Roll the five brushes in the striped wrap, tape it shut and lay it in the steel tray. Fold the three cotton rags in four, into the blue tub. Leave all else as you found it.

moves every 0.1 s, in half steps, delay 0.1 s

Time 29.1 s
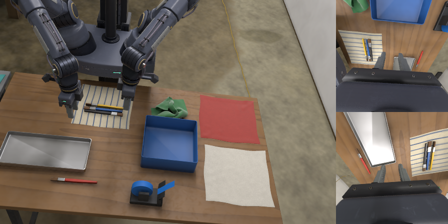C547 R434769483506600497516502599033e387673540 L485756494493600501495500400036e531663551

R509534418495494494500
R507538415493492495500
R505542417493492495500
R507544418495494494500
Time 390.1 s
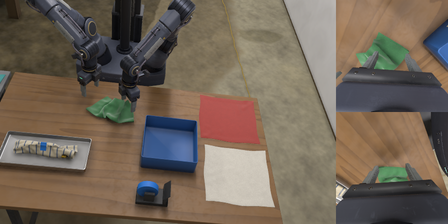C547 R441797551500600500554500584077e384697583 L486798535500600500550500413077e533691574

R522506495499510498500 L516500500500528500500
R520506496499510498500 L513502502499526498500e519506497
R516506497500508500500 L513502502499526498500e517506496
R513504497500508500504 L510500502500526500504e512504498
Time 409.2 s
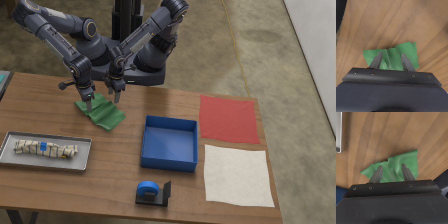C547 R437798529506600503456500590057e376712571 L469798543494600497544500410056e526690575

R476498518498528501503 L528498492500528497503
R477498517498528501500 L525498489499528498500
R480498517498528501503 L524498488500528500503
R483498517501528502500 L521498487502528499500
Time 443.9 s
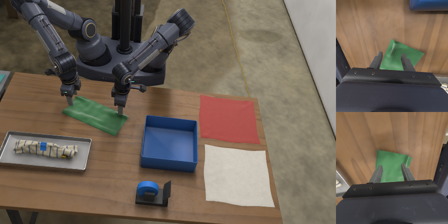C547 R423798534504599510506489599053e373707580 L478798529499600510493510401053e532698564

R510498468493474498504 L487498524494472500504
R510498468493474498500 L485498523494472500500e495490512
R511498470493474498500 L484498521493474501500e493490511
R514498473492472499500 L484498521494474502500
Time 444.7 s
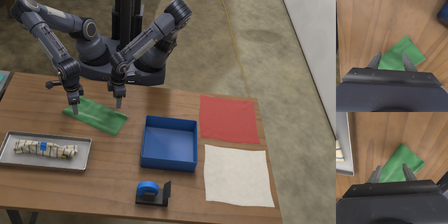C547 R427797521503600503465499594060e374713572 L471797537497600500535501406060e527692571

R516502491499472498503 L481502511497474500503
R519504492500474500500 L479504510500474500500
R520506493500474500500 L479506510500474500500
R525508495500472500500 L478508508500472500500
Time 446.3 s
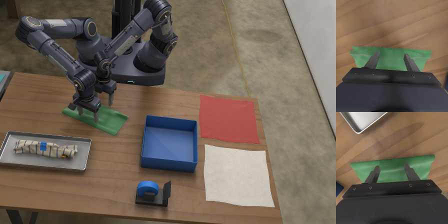C547 R443804516502600505409500542070e381725558 L455804542499600495591499458070e507693573

hold
hold
hold
R500508500498500501500 L501508504503498500500
R502518499496500501500 L504518507
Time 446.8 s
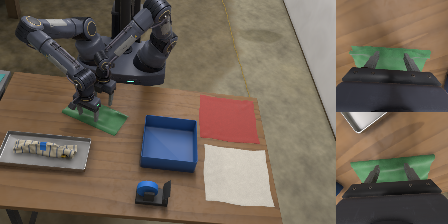C547 R443805516502600504409500542070e381725558 L455805542499600496591500458070e507693572

R502526499496500501500 L505526506504500499500
R502526499496500501500 L506526508
R500524500497500503500 L504524505503500497500
R500518500497500503500 L503518503
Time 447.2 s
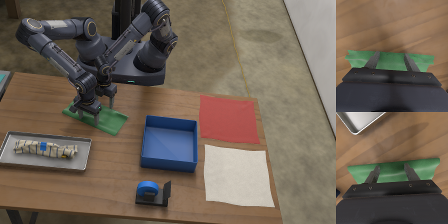C547 R443811516501600502409500542070e381727557 L456810543500600499591500458070e505696570

R501512502 L501514502502500499500
R501508502497500500500 L501508502
L501504502
hold
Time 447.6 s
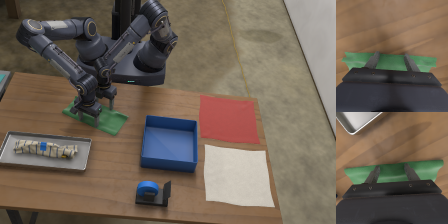C547 R443812516500600500409500542070e381727556 L456812543500600499591500458070e504697568

L501504502502500499500
R501502502500500500495 L501504502502500499495
hold
R501502502500500500495 L501504502500500500495
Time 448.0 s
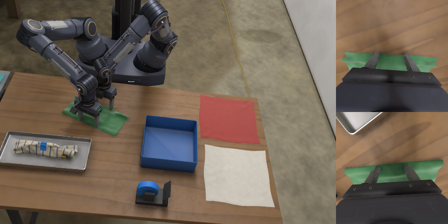C547 R443812516500600500409500542069e381727556 L456812543500600500591500458070e504697568

R501502502500500500504
R501502502500500500507 L501504502500500500497
hold
hold
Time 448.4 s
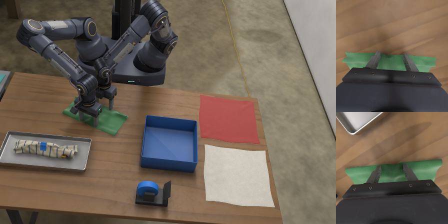C547 R443812516500600500409500542063e382727556 L456812543500600500591500458065e504697568

hold
hold
hold
R500502503500500500495 L503504503500500500495
hold
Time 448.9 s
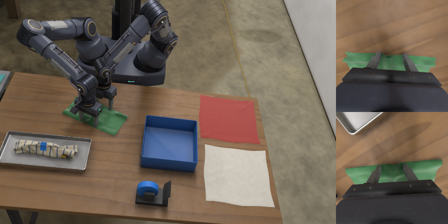C547 R443812516500600500409500542063e381727556 L456812543500600500591500458058e504697568

R500502503500500500495 L503504503502500499496
R500502503500500500504
hold
R501502502500500500497
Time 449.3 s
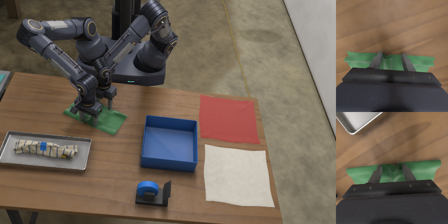C547 R443812516500600500409500542057e381727556 L456812543500600500591500458054e504697568

hold
hold
R500502503500500500495 L501504502500500500495
hold
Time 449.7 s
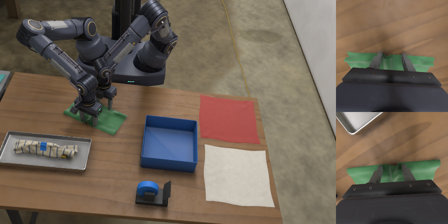C547 R443812516500600500409500542049e381727556 L456812543500600500591500458054e504697568

R500502503500500500497 L503504503500502500495
hold
L501504502500500500497
hold
hold
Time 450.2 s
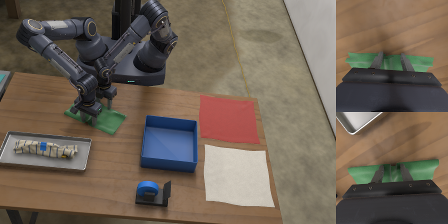C547 R443812516500600500409500542046e381727556 L456812543500600500591500458050e504697568

hold
R501502502500500500495 L503504503502500499495
hold
R500502503500500500495 L503504503500500500497
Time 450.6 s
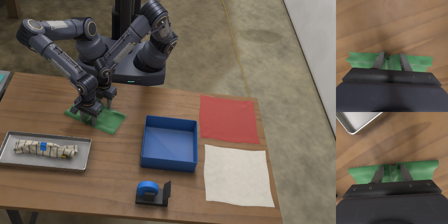C547 R443812516500600500409500542046e381727556 L456812543500600500591500458042e504697568

R500502503500500500504
R501502502500500500507 L501504502500500500497
hold
hold
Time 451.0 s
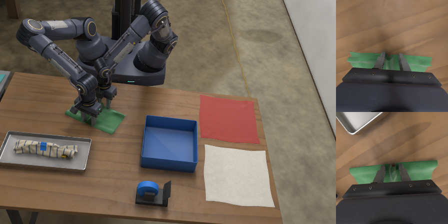C547 R443812516500600500409500542038e382727556 L456812543500600500591500458037e504697568

R500502503500500500495 L503504503500500500495
hold
R500502503500500500497 L503504503502502499497
hold
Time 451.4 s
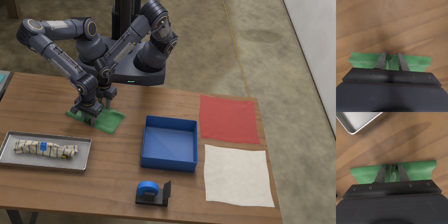C547 R443812516500600500409500542031e381727556 L456812543500600499591500458030e504697568

hold
hold
R501502502500500500495 L500504503500500500495
hold
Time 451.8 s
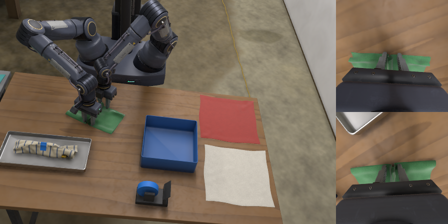C547 R443812516500600500409500542026e381727556 L456812543500600500591500458025e504697568

R500502503500500500497 L503504503500500500497
hold
hold
hold
R500502503500500500495 L501504502502500499495
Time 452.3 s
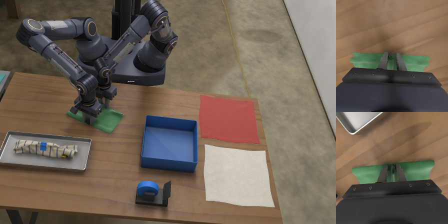C547 R443812516500600500409500542023e381727557 L456812543500600500591500458022e504697568

hold
R501502502500500500497 L501504502500500500497
hold
hold
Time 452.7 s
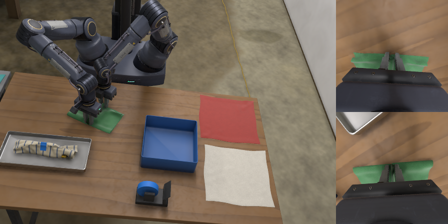C547 R443812516500600500409501542016e381727556 L456812543500600500591500458016e504697568

hold
R500502503500500500495 L503504503500500500495
hold
R500502503500500500497 L503504503500500500495
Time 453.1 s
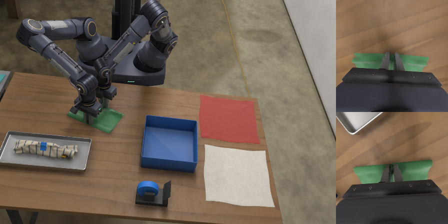C547 R443812516500600500409501542011e381727557 L456812543500600500591500458014e504697568

hold
hold
hold
R501502502501500502497 L504504502502500499496
hold
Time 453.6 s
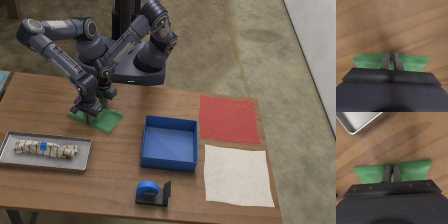C547 R443812516500600500409500542004e382727556 L456812543500600500591500458011e504697568

hold
L503504503
L503504503499500498497
L504504502499500498497
L504504502502500499497
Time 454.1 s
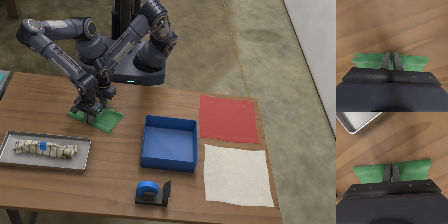C547 R443812516500600500409500542004e382727556 L456812543500600499591500458011e504697568

L504504502502500499497
L504504502502500499497
L503504503500500500497
L503504503500500500497
L504504502500500500497
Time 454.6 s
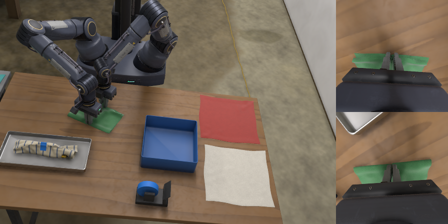C547 R443812516500600500409500542004e382727556 L456812543500600500591500458011e504697568

L504504502502500499497
hold
hold
L503502503499500498496
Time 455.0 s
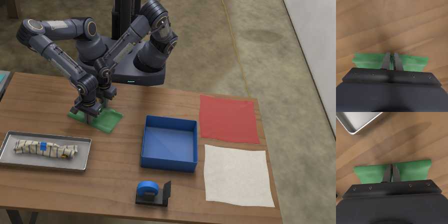C547 R443812516500600500409500542004e382727556 L456812543500600500591500458011e504697568

hold
R498500501
R498498501 L504500502
L504498502502500499497
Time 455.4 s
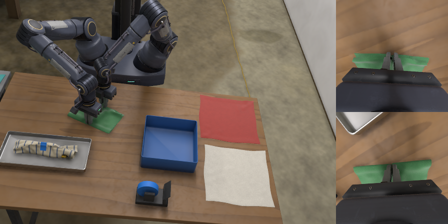C547 R443812516500600500409500542004e382727556 L456812543500600499591500458009e504697569

L503498503502500499497
R501498502 L501500502500500500497
L501500502
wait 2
R500494500 L501496502
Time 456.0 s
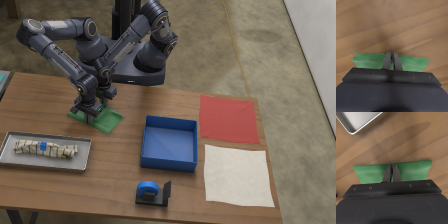C547 R443812516500600500409500542004e382727556 L456812543500600500591500458008e504697568

R501490502 L501490502
R501484502 L500486503
R501482502 L500484503500500500497
R501480502e497498503 L501480502
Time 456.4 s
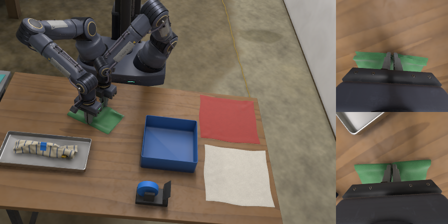C547 R443810516500600500409500542004e382725557 L456810543500600500591500458008e505695570

R501476502e495498504 L503476503
R500472500502500499500 L501472502498500501500
R500470500 L500470503
R500470500 L501470504
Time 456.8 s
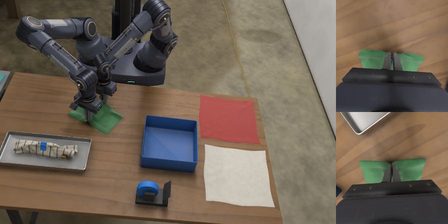C547 R443805516501600501409500542004e381724559 L456805543500600499591500458007e508693572

R501472502 L503474503500500500497
R501478502 L503480503
R500486500 L501486502498500501500
R500494500502500499500
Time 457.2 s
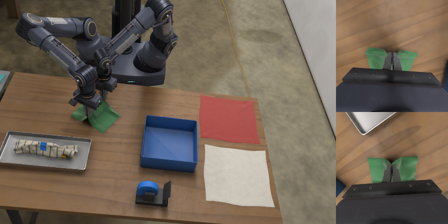C547 R443800516501600501409500542004e381722560 L456799543500600499591500458004e510691574

L503498503500500500497
hold
R501498502
R501496502 L501498502
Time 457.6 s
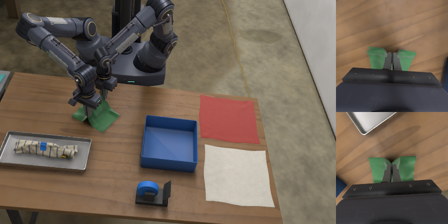C547 R443799516501600502409500542004e381722560 L456799543499600498591500458004e510691574

R501488502 L501488502
R501476502 L501476502
R501460502501500502500 L500462503498500501500
R501450502503500500500 L500452503
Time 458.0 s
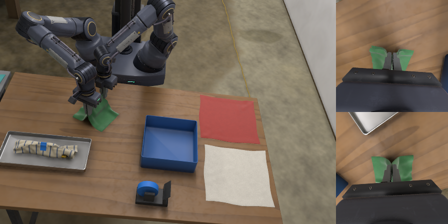C547 R443794516501600502409500542004e381720561 L456794543499600498591500458004e512690576

R501448502 L501448502497500500500
R501452502502502499500 L503452500497502500500
R501460504500512500500 L506460500500514500500
R502468506500524500500e502488509 L513466500500524500500
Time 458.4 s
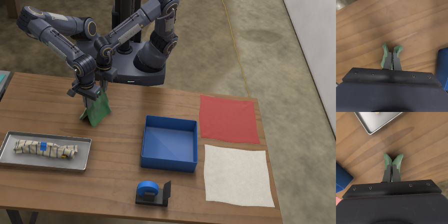C547 R443784516502600503411500545004e382715564 L456784543499600497589499454004e516687580

R503470510500530500500e501486510 L521470497500530500500
R505472515500530500500 L530472495500530500500
R506472519500532500500 L537474494500530500500
R507476520500532500500 L540478495500532500500
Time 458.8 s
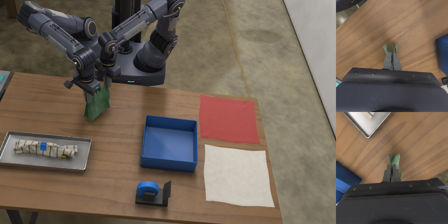C547 R444778519503600502424500565004e382711567 L462778542498600497576499435004e523686582

R508482519500530500500 L537482494500532500500
R508488519501530502500 L535486494500530500500
R507492520501530502500 L532492494500530500500
R509494523500530500500 L529494494500530500500
